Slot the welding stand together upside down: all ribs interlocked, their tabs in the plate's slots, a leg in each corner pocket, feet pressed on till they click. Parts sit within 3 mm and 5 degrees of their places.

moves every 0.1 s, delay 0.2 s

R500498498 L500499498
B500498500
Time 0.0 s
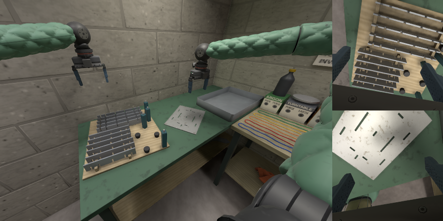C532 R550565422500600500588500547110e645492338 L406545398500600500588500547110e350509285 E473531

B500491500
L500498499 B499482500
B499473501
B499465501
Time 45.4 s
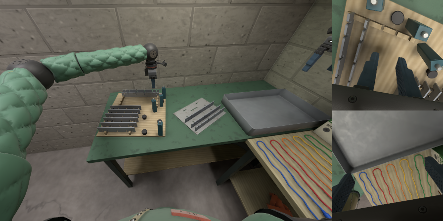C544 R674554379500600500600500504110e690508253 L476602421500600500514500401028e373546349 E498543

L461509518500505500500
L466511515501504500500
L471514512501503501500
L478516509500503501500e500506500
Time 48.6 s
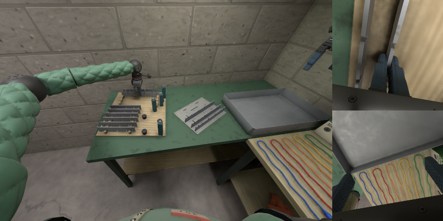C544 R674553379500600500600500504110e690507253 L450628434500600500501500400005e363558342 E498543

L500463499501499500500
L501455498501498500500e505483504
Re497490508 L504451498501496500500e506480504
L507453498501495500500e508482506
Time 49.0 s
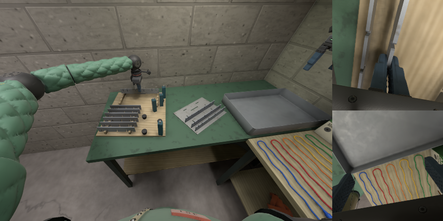C544 R674554379500600500600500504110e690508252 L450617434500600500502500400005e363554341 E498543

Re496495509 L510461496501495500500e509487506
L512463496501496500500e511486507
L515470495501496500500e514488509
L519472494501496500500e516490510
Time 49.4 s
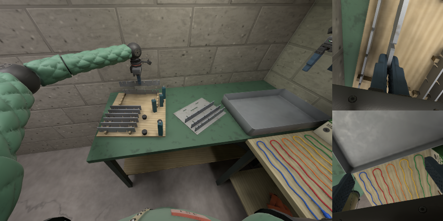C544 R674554379500600500600500504110e690507253 L453602433499600502509502400005e363548342 E498543

L523477492501496500500e518492511
L525480491502495500500e518494511
L528486491502495500500e520496512
L531490490501495500500e521497512
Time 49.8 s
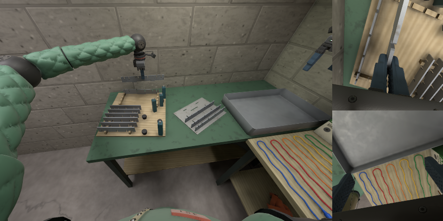C544 R674554379500600500600500504110e690507253 L462592431499600503515503401005e367542344 E498543

L534496489501495500500e526500515
L538499489502494500500e527502515
L544503486502492500500e532503517
L549505484502491500500e536504518
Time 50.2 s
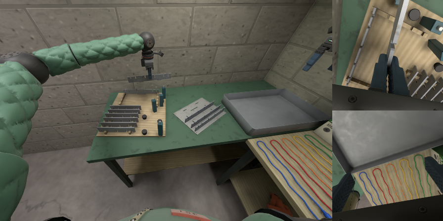C544 R674554379500600500600500504110e690507253 L475590427498600505522505403005e373540348 E498543

L552506483502491500500e541503519
L553506484502491501500e543501518
L552505484502491501500e544503517
L553505484503491501500e548503517
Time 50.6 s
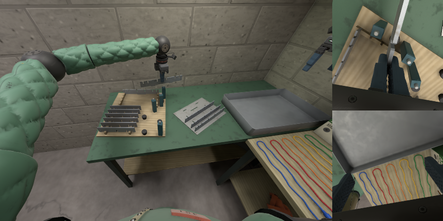C544 R674554379500600500600500504110e689507253 L496593422497600507535508407005e385540354 E498543

L553506483503491500500e550505516
L553507483502491500500e550505514
L550509484502492500500e549506512
L546511485502493501500
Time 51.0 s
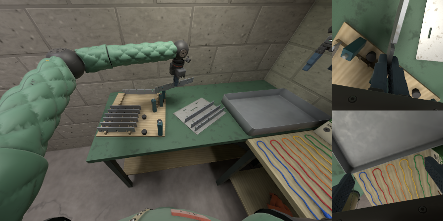C544 R674554379500600500600500504110e689507253 L518597416494599510547512412005e402540360 E498543

L538514487501494501500
L534517489501495501500
L527520491501496500500
L523522492501496500500
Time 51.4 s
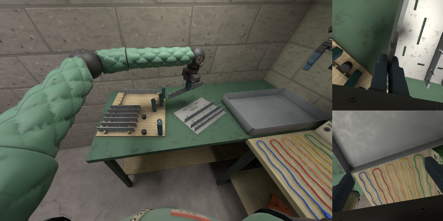C544 R673554379500600500600500504110e688507253 L536603411492599511555514418005e418542364 E498543

L515524494501497500500e524516503
L510524496501498500500e520515502
L504518498e513511501
L500512498500499500500
